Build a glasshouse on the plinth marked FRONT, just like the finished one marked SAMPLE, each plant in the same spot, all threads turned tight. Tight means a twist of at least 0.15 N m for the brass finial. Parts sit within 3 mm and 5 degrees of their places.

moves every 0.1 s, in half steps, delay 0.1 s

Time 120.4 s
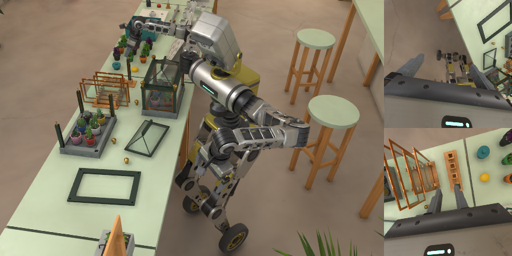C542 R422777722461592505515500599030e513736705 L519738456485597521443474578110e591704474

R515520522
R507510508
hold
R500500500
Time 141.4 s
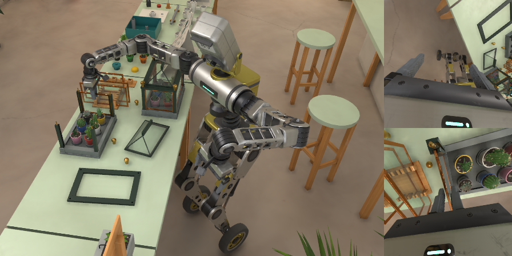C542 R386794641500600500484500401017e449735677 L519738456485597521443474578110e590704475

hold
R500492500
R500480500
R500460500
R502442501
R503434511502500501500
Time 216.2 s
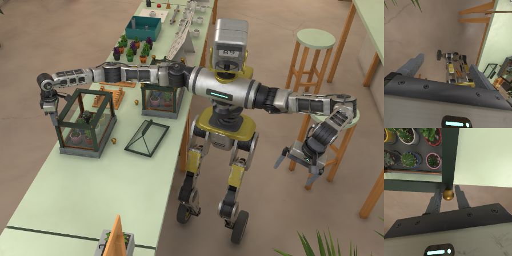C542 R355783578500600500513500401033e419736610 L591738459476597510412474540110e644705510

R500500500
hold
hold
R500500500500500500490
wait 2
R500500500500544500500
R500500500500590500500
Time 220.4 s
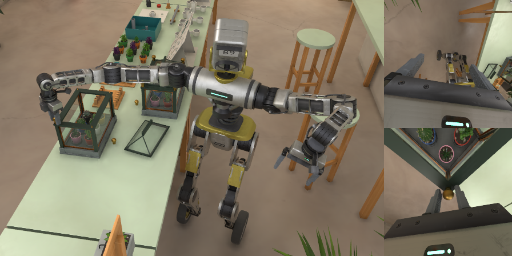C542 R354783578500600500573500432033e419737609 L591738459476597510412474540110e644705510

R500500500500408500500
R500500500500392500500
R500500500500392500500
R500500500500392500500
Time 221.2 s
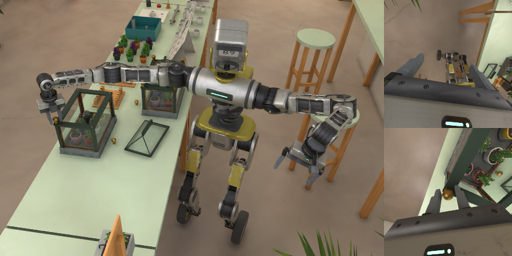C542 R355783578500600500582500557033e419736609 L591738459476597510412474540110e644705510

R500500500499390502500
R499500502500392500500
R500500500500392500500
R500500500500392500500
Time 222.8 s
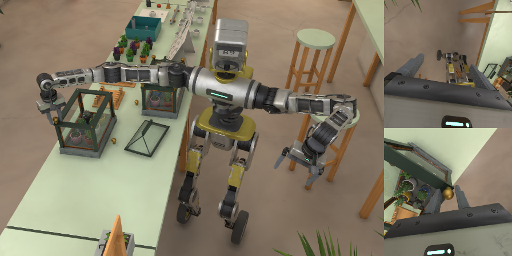C542 R355783578500600500428500431033e419736610 L591738459476597510412474540110e644705510

R500500500500392500500
R500500500500392500500
R500500500500398500500
R500500500500436500500
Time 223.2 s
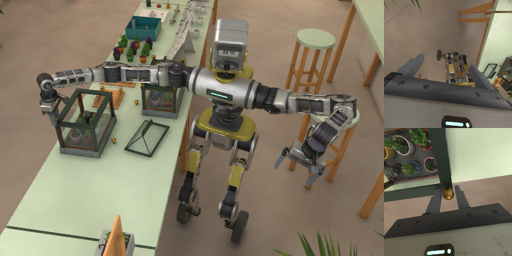C542 R355783578500600500501500400033e419736610 L591738459476597510412474540110e644705510

R500500500500478500500
hold
R500500500500500500482
hold
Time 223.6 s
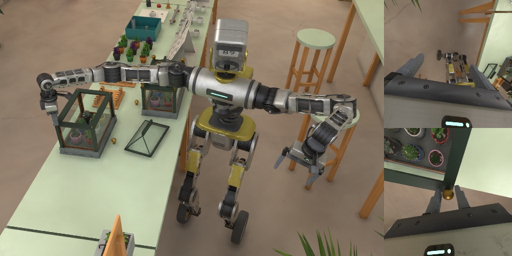C542 R355783578500600500530500404033e419736610 L591738459476597510412474540110e644705510

hold
hold
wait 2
R500500500500546500500
R500500500500592500500
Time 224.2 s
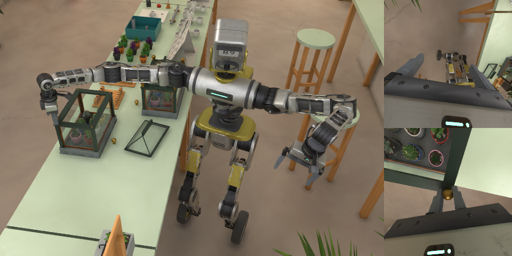C542 R355783578500600500526500403023e419736610 L591738459476597510412474540110e644705510

R500500500500608500500
R500500500500608500500
R500500500500608500500
R500500500500610500500
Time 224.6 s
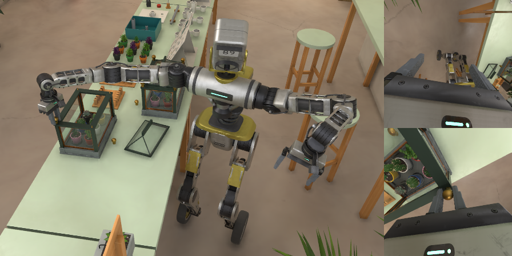C542 R355783578500600500448500415023e419736610 L591738459476597510412474540110e644705510

R500500500500610500500
R500500500500608500500
R500500500500608500500
R500500500500608500500
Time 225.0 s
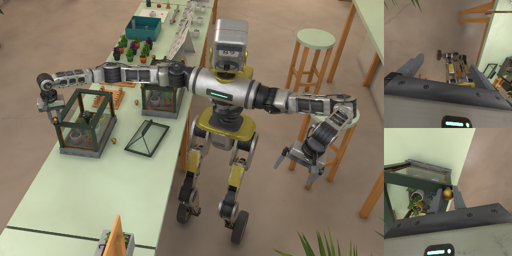C542 R355783578500600500402500480023e419736610 L591738459476597510412474540110e644705510

R500500500500608500500
R500500500500610500500e500494504
R500500500500610500500
R499500502500608500500
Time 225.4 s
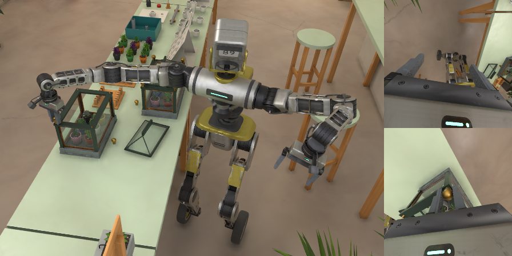C542 R355783578500600500419500559023e419736610 L591738459476597510412474539110e644705510

R500500500500608500500
R500500500500610500500
R500500500500610500500
R500500500500608500500
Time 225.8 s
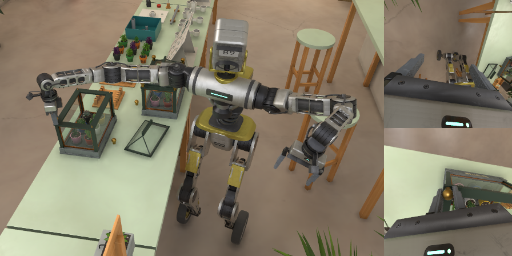C542 R355783578500600500488500599023e419736610 L591738459476597510412474540110e644705510

R500500500500608500500
R499500502500608500500
R499500502500610500500
R500500500500610500500
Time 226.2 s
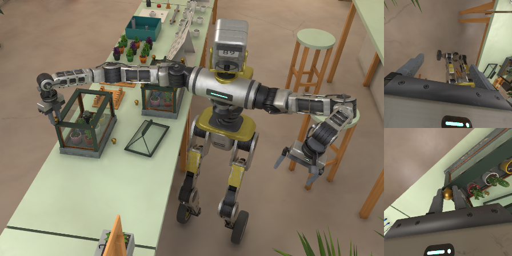C542 R355783578500600499564501577023e419736610 L591738459476597510412474540110e644705510

R500500500500608500500
R500500500500608500500
R500500500500608500500
R500500500500608500500
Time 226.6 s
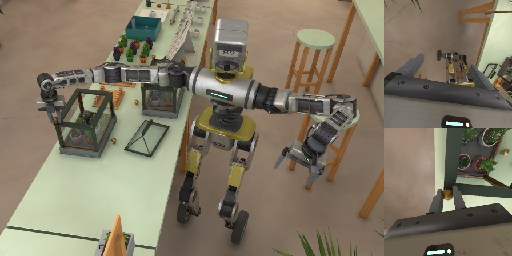C542 R355783578500600500600500505023e419737610 L591738459476597510412474540110e644705510

R500500500500610500500
R500500500500602500500
R500500500500564500500
R500500500500522500510
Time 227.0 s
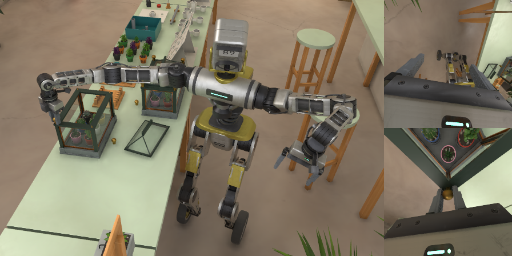C542 R355783578500600500576500435023e419737610 L591738459476597510412474540110e644705510

hold
hold
hold
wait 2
R499498502500456500500
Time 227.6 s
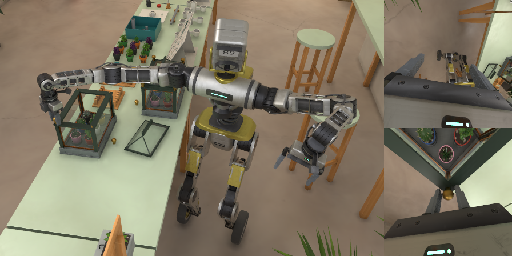C542 R355783578500600500573500432033e419737610 L591738459476597510412474540110e644705510

R499498502500412500500
R500500500500396500500
R501502498500394500500
R501500498500394500500
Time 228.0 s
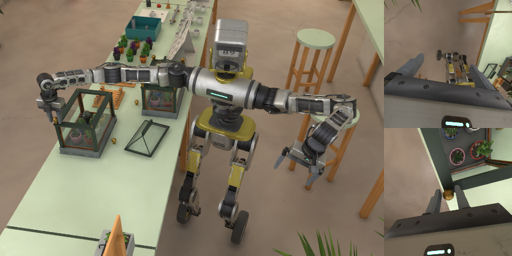C542 R355783578500600500599500488033e419737610 L591738459476597510412474540110e644705510

R500500500500394500500
R500500500500394500500
R500500500500396500500
R500500500499396502500
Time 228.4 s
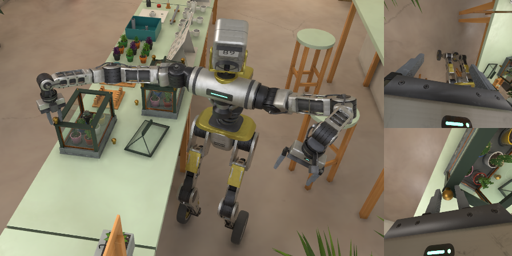C542 R355783578500600500578500563033e419737609 L591738459476597510412474540110e644705510

R500500500499394502500
R499500502502394501500
R498500499502394501500
R498500499500394500500
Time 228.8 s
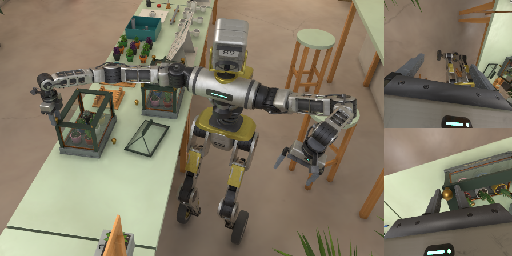C542 R355783578500600500510500600033e419737610 L591738459476597510412474540110e644705510

R500500500500396500500
R500500500500396500500
R500500500500394500500
R500500500500394500500
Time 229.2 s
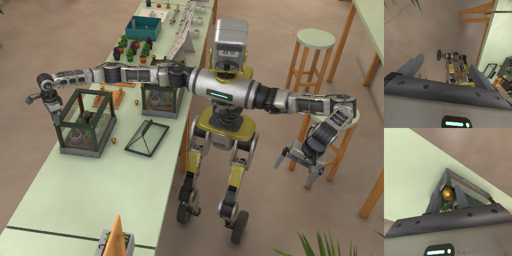C542 R354783578500600500436500577033e419737610 L591738459476597510412474540110e644705510

R500500500500394500500
R500500500500394500500
R500500500500396500500
R500500500500396500500
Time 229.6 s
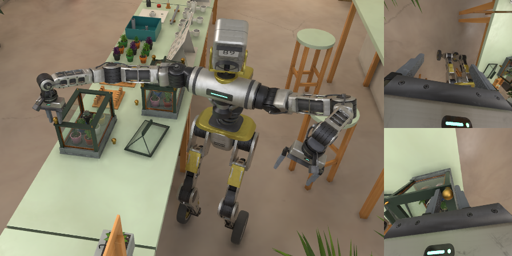C542 R355783578500600500400500507033e419737610 L591738459476597510412474540110e644705510

R500500500500394500500
R500500500500394500500
R500498500500394500500
R500498500500394500500
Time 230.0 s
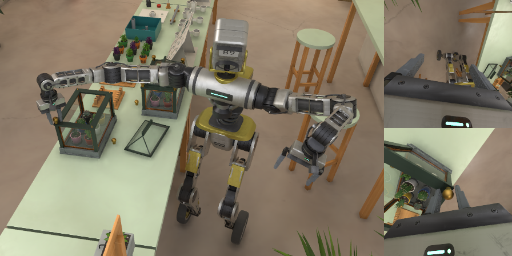C542 R355783578500600500425500433033e419736610 L591738459476597510412474540110e644705510

R500500500500396500500
R500502500500396500500
R500500500500402500500
R500500500500438500500
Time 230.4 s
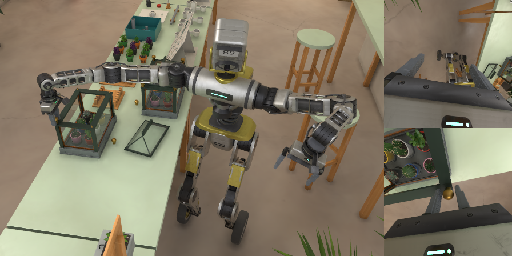C542 R355783578500600500495500400033e419736610 L591738459476597510412474540110e644705510

R500500500500478500500
hold
R500500500500500500482
hold
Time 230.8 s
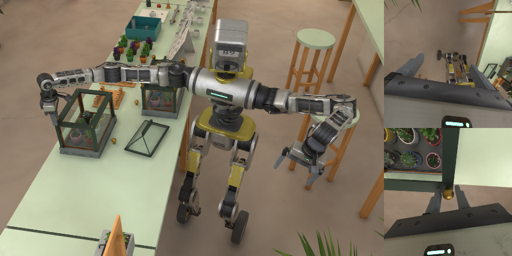C542 R354783578500600499513500401033e419736610 L591738459476597510412474540110e644705510

hold
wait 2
R500500500500502500491
hold
hold
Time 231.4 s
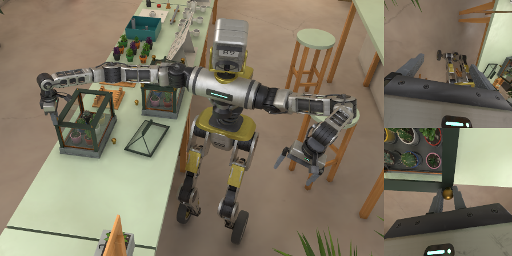C542 R355783578500600499513500401023e419736610 L591738459476597510412474540110e644705510

R500500500500546500500
R500500500500592500500e499496502
R500500500500608500500
R500500500500608500500
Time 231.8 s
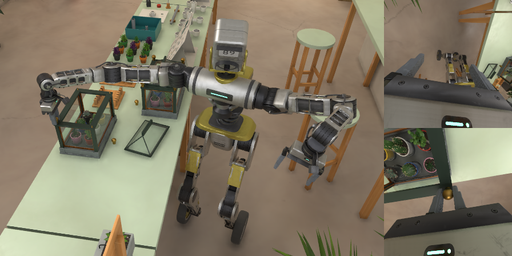C542 R355783578500600500479500402023e419736610 L591738459476597510412474540110e644705510

R500500500500608500500
R500500500500610500500
R500500500500610500500
R500500500500610500500
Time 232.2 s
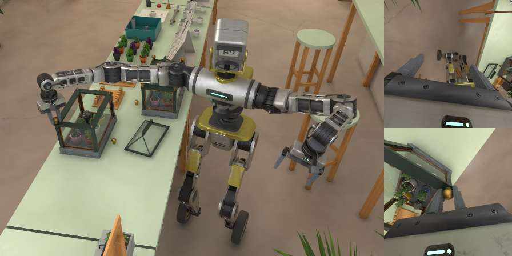C542 R355783578500600500414500449023e419736610 L591738459476597510412474540110e644705510

R500500500500610500500
R500500500500610500500
R500500500500610500500
R500500500500610500500
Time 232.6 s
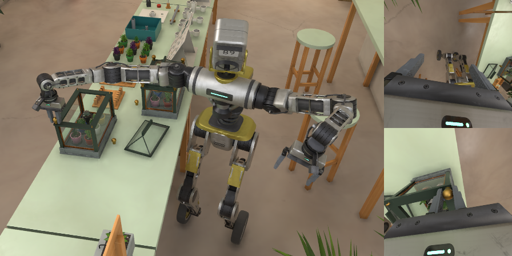C542 R355783578500600500404500529023e419736610 L591738459476597510412474539110e644705510

R500500500500610500500
R500500500500608500500
R500500500500608500500
R500500500500610500500
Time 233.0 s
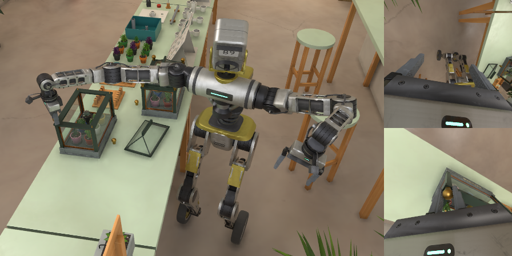C542 R355783578500600500457500590023e419737609 L591738459476597510412474540110e644705510

R499500502500610500500
R499500502500610500500
R499500502500610500500
R500500500500610500500
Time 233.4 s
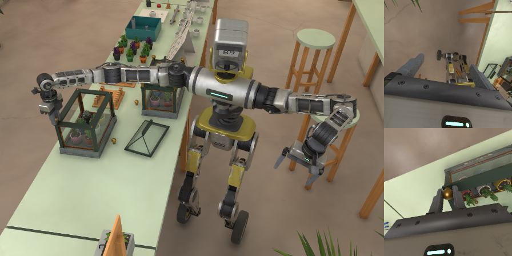C542 R355783578500600500537500593023e419737609 L591738459476597510412474539110e644705510

R499500502500610500500e500494504
R499498502500610500500
R500498504500612500500
R501500503500610500500
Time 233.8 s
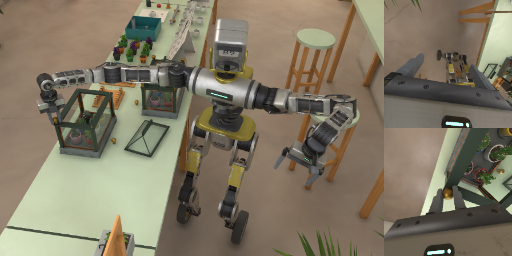C542 R354783578500600500593500536023e419736610 L591738459476597511412474539110e644705510

R502500501500598500500
R500500500500582500500
R501500503501566498500
R500500500500552500500
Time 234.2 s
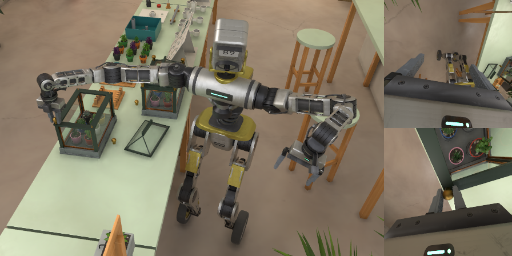C542 R355783578500600500594500466023e419737610 L591738459476597510412474540110e644705510

R498498499500540500500
R498498499500528500500
R500500500500516500500
hold
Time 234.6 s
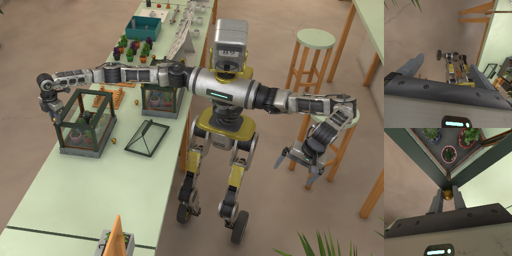C542 R355783578500600500580500440023e419737609 L591738459476597510412474540110e644705510

hold
R500500500500502500510
hold
hold
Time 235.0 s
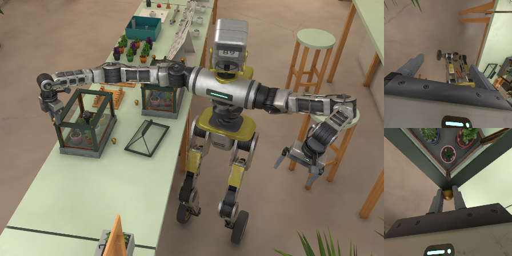C542 R355783578500600500578500438028e419737610 L591738459476597510412474540110e644705510

hold
hold
hold
R500486500
R500472500
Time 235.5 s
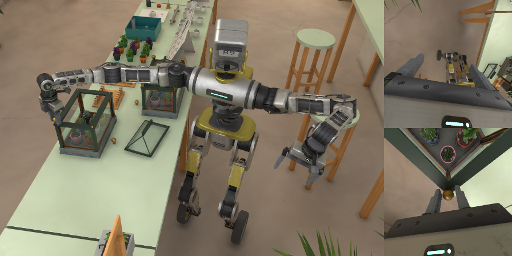C542 R355783578500600500578500437033e419737610 L591738459476597510412474540110e644705510

R500456500
R500446500
R500450500
R500464500
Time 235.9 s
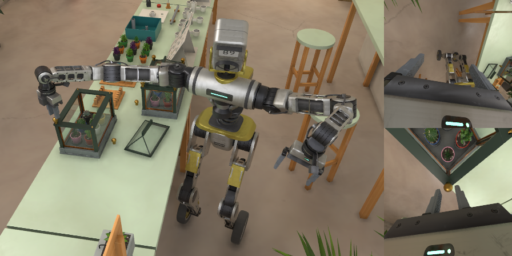C542 R355773578500600500578500437033e419734608 L591738459476597510412474540110e644705510

R500480500
hold
hold
hold
B496500495
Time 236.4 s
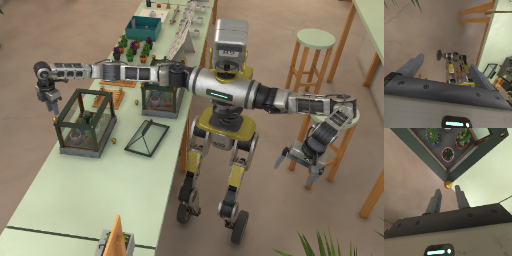C542 R355769578500600500578500437033e419732606 L591738459476597510412474540110e644705510

B485500482
R500500504 B469501464
L499496506 B456502449
R501498510 B449503441
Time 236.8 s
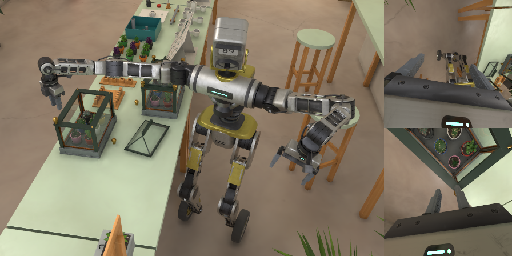C542 R357769594500600501574500433033e422732619 L586739462477597512414474544110e642705511

B449503442
B456502449
B469501463
R498502495500500500500 B485500481
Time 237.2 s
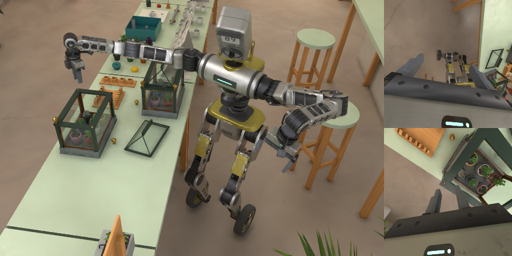C542 R371769647500600500562500421033e439732660 L574738478479597515423474558110e637705515

R498502492 L498504495 B501500489
R498500492 L500504496 B513500480
R497502498 L497502496 B522500462
R498502503 B528499447
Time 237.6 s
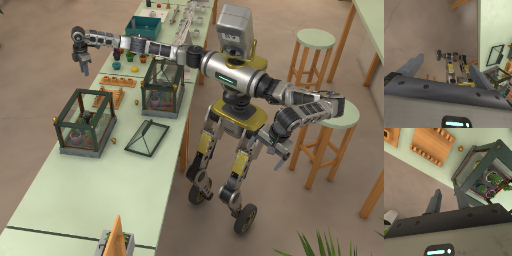C542 R374769659500600500557500418033e443732668 L567738478480597517427474563110e632705512

R500502504 L496500500 B531498440
L497500501 B530498442
B525499451
B518499465
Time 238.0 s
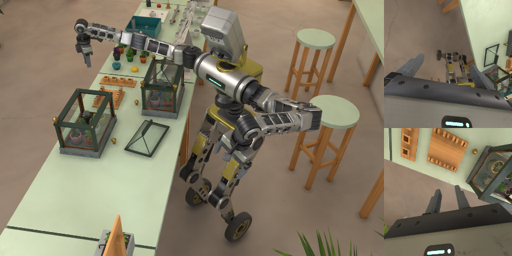C542 R374769682500600500542500409033e444732679 L533738470484597520438474574110e603705493

R501498498 B508499483
L504500500
R501498498
hold
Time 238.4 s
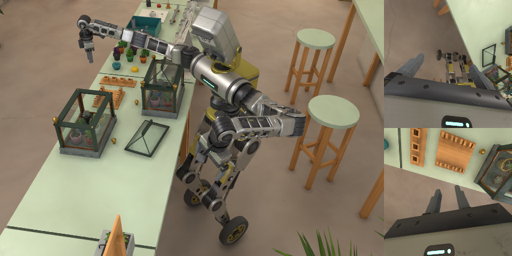C542 R375769691500600500536500407033e445732683 L520738470485597521443474578110e592705488

L498500499
hold
hold
hold
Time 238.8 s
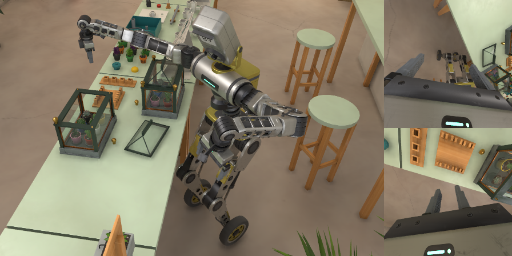C542 R376769691500600500536500407033e445732683 L521738470485597521443474578110e592705488

R506504501501490498512
R514510503502476497500
R526518510503456495500
R535526515505436491500
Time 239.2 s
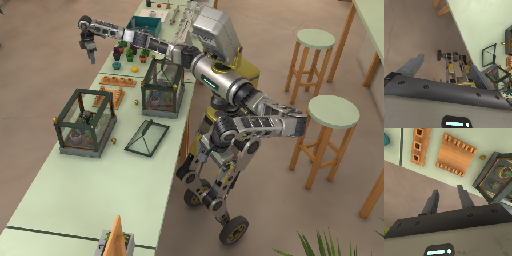C542 R378770691501600501548500412045e446733685 L521738469485597521443474578110e592705488

R539534520508418491500
R539538524512408491500
R532538529514406492500
R521538528513404493500
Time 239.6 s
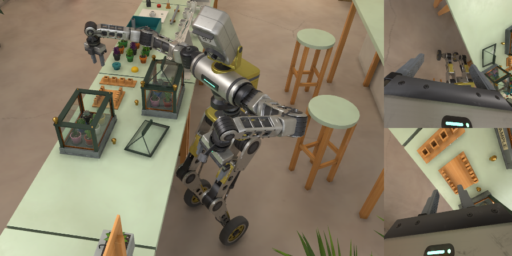C542 R386778696505599512591501457045e453735694 L521738469485597521443474578110e592705488

R510538524513404498500
R502538522515404502500
R493538512514404503500
R486538501513404505500
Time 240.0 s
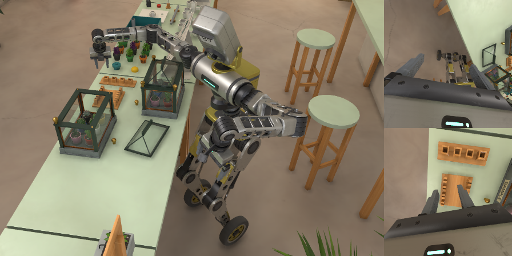C542 R388787701493597522596500529045e462733702 L521738470485597521443474578110e592705488

R481538489511404509500
R481538478510402510500
R484536463508402514500
R489536450506404515500e523494515
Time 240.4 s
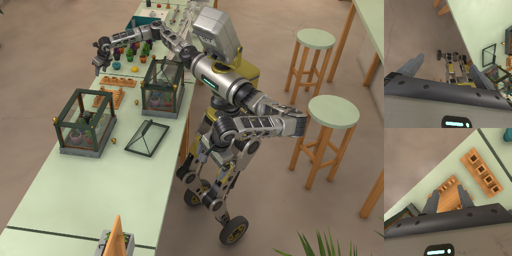C542 R384795698471594517551500586045e467730706 L521738469485597521443474578110e592705488

R499538437503404515500
R507536426500404516500
R524536421498408515500
R536534419495410513500
